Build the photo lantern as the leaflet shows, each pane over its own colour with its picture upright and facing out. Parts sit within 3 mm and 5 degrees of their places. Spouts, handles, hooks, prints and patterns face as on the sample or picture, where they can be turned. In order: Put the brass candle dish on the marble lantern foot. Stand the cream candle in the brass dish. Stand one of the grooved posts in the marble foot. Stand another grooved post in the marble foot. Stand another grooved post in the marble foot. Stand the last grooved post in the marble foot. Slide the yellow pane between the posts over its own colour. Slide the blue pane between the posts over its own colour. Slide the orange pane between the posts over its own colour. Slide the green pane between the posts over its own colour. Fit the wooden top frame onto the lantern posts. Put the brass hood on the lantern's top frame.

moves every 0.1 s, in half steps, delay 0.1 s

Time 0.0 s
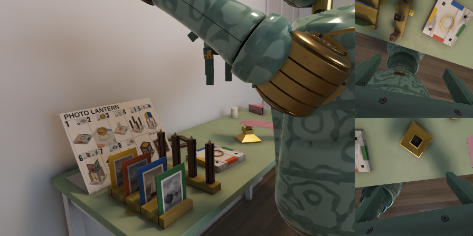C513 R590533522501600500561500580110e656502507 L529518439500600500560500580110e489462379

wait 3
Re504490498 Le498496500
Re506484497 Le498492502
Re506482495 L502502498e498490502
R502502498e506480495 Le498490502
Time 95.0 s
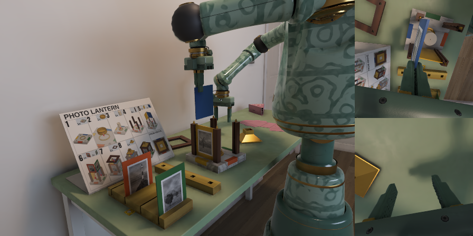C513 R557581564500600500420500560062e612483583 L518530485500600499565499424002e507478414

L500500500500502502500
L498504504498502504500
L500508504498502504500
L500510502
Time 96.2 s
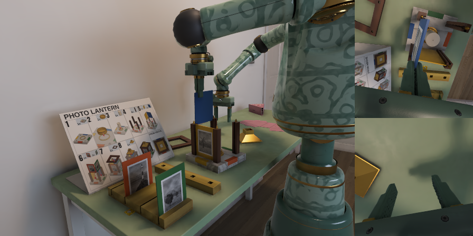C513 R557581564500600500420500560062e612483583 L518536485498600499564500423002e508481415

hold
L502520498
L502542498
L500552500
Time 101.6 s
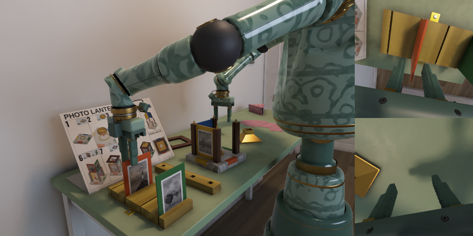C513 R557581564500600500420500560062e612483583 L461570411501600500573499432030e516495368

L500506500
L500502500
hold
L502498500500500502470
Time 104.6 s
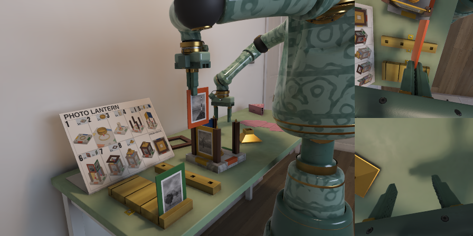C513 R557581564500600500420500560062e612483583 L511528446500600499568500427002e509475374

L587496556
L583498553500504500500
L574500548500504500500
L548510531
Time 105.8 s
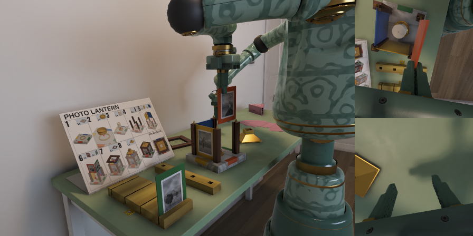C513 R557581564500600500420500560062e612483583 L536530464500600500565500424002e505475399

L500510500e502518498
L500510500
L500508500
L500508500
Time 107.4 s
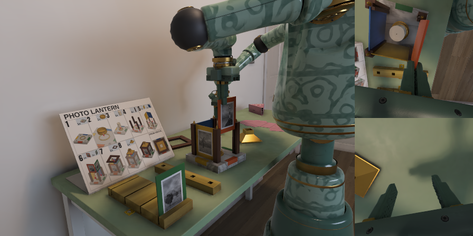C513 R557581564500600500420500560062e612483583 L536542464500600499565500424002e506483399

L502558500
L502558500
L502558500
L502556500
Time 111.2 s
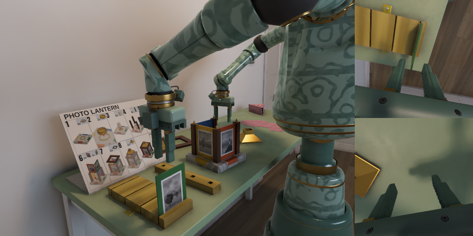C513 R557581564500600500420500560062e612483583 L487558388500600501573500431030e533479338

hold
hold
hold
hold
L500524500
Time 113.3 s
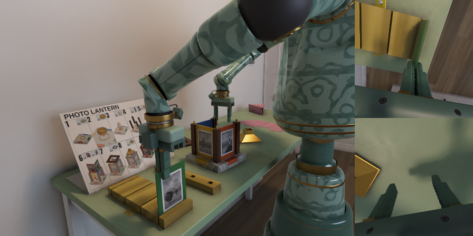C513 R557581564500600500420500560062e612483583 L487568388501600499573498432002e531484341

L498406502
L502398500
L502394500
L502394500
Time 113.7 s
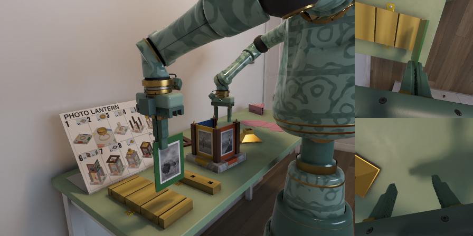C513 R557581564500600500420500560062e612483583 L486548388500600500573500432002e534477337

L507402507500498500500
L524430535500486500500
L542460564500472498500
L553482578500464498500
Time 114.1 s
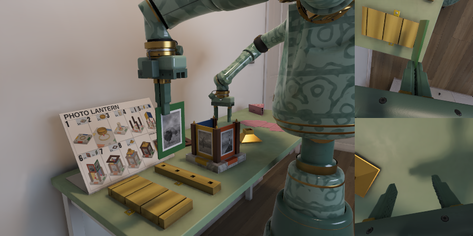C513 R557581564500600500420500560062e612483583 L490530393499600500578501438002e535472336

L558492584500462498500
L558496586500462498500e458506541
L558498588502462500500e455504549
L558498586502462500500e454502556
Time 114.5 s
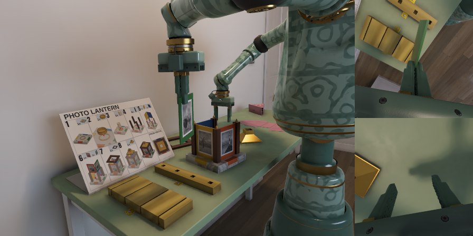C513 R557581564500600500420500560062e612483583 L502528412500600500593500463002e527474343

L558498586500462498500
L558498586500462498500
L560498586502462498500
L560496586502462498500
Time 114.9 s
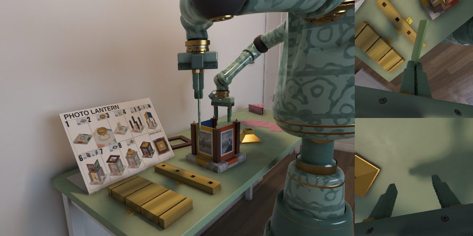C513 R557581564500600500420500560062e612483583 L514528432500600499600500491002e516474358

L558496586502462500500
L558498586502462500500
L558498586502462498500
L558496586502462498500
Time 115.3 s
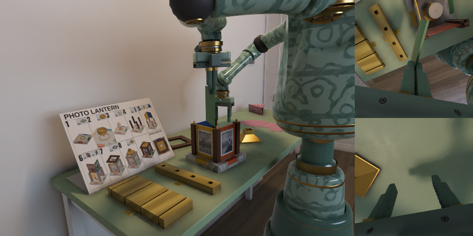C513 R557581564500600500420500560062e612483583 L526528451499600499598501519002e507471379

L558496586502462498500
L558496586502460500500e502486606
L558498584502460500500e512486605
L554496582502464498500e519486598
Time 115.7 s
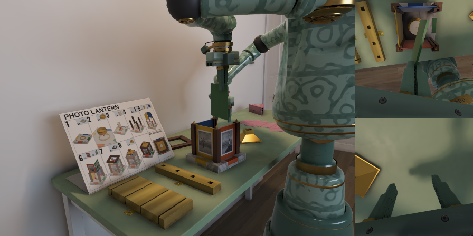C513 R557581564500600500420500560062e612483583 L539528471499600499588501547002e505467404

L549498573502468498500e522490584
L529510545502478500500
L510518517502488500500
L500512500
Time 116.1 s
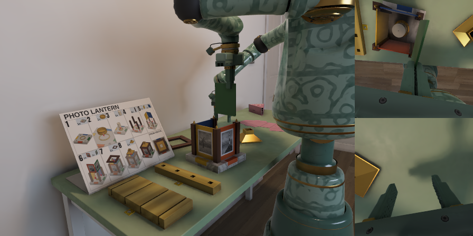C513 R557582564500600500420500560062e612483583 L547529484499600500577501564002e509465423

L500504498
hold
hold
hold
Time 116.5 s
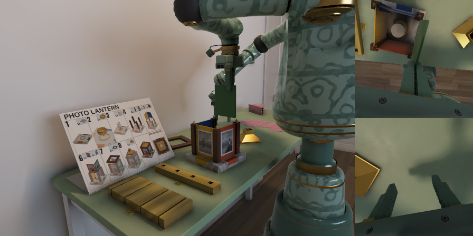C513 R557581564500600500420500560062e612483583 L547530484500600500576500565002e509466423

L496502500498498500500
L494506501498496498500
L498508502
L500510500500498500500
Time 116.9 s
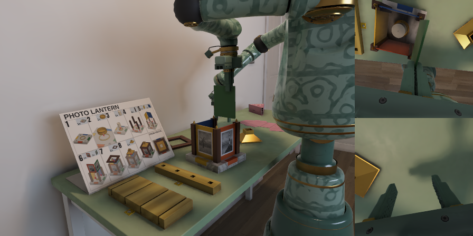C513 R557581564500600500420500560062e612483583 L546531484501600499575500566002e509467423

L500510500
L500508500
L502508500
L502510500
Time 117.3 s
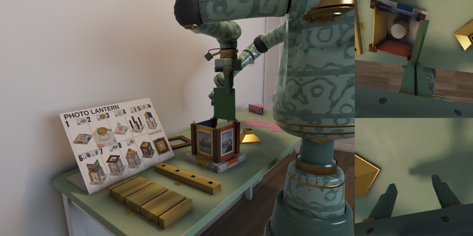C513 R557581564500600500420500560062e612483583 L546533484500600499575500567002e509468423

L500510500
L500508498
L500506498
hold
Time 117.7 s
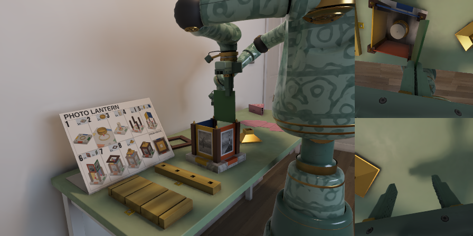C513 R557581564500600500420500560062e612483583 L546536484500600499575500567002e509470423

hold
L502498500
L502502500
L500518500
L500538500
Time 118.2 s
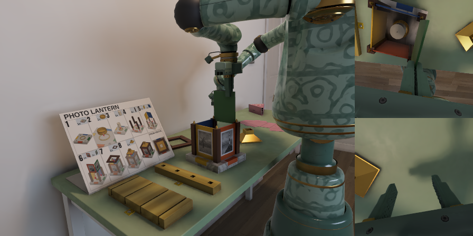C513 R557581564500600500420500560062e612483583 L546537484500600499575500567002e509470423

L500550500e504544498
L502554500e503548494
L502554500502502500500
L500556500
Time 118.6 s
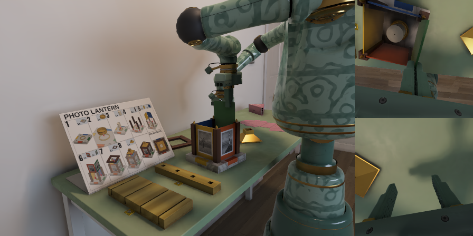C513 R557581564500600500420500560062e612483583 L546548484500600499575501566002e510479423

L500556500
L500554498
L502548500
L502540500
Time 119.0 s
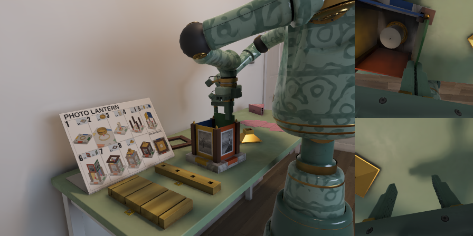C513 R557581564500600500420500560062e612483583 L546561484500600499576500566002e512488423

L502528500
L500516500
hold
L500502500
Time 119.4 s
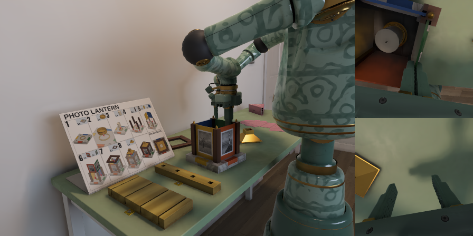C513 R557581564500600500420500560062e612483583 L546566484500600499576501565002e513492422

hold
hold
R498502504500512500500 L500500502
R497506508500524500497 L500500502500500500520
R493510513500536500500
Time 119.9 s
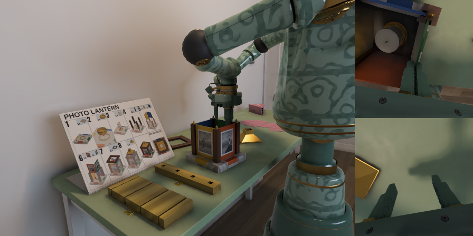C513 R556582565500600500424500565062e612483583 L546566484500600499576501565004e513492422

R492512515500548500496 L500494500
R492512515500554500500 L500472498
R494512517500554500500 L499452494
R494510517500550500500 L491442475
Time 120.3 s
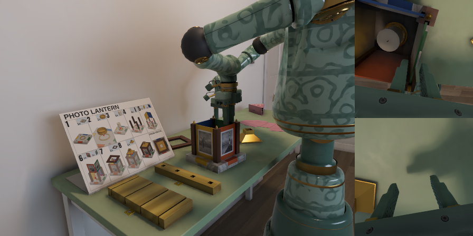C513 R555585568500600500452500588057e610485582 L546562484500600499576501566022e513491423

R494510515500544502500 L480444452
R495508511500534502500 L469468427e475480422
R497504506500522500497 L463494406
R498500502500510500500 L458506398
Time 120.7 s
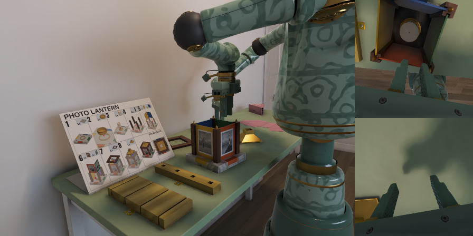C513 R553587571500600500481500598057e609487581 L541553471500600500576500565022e508483412

L458510398
R502500500500500500500 L458512396
L460512396
R500498500 L458510398
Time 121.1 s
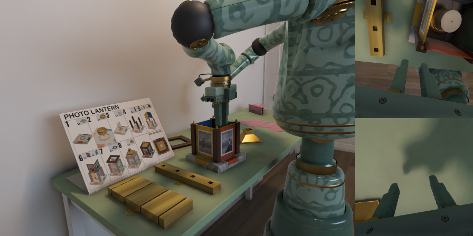C513 R553587571500600500483500599054e609487581 L532555448500600500576500566022e507483386

L458510398500500502500
L458510400
L458510400
L458510398
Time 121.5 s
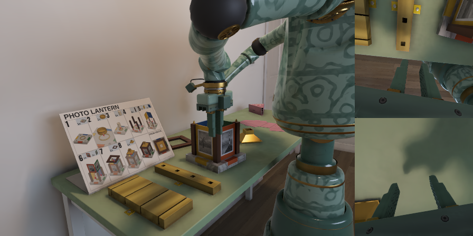C513 R553587571500600500483500599054e609487581 L523557426500600500576500565022e516481360

L459512402
L464528418
L473544437
L486548463
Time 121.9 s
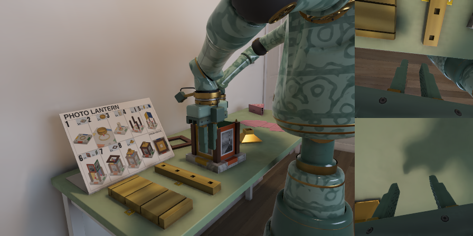C513 R553587571500600500483500599054e609487581 L515563406500600500576500566022e528478342

L497540488
L500524500
hold
hold
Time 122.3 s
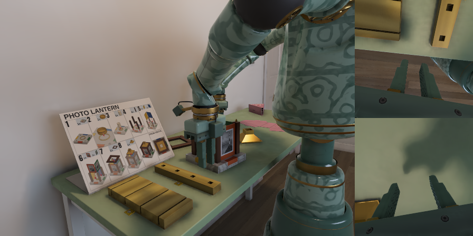C513 R553587571500600500483500599054e609487581 L514570403500600500576500565022e530480342

L502498500
B500500501
B502504509
B506511525
B510518541
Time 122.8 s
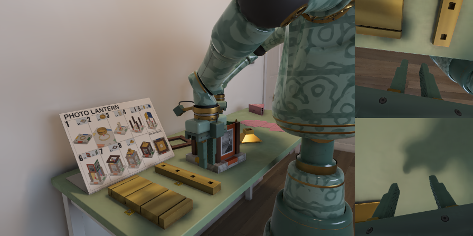C513 R550587570500600500481500598054e607487580 L515569400500600500574500567022e530480340

B513523554
B514527562
B514528565
B514527562
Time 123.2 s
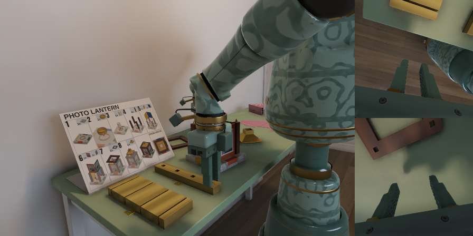C513 R521587548500600500465500594054e578487570 L515570375500600500562500579022e540480321

B512523554
B509518541
B506511526
hold
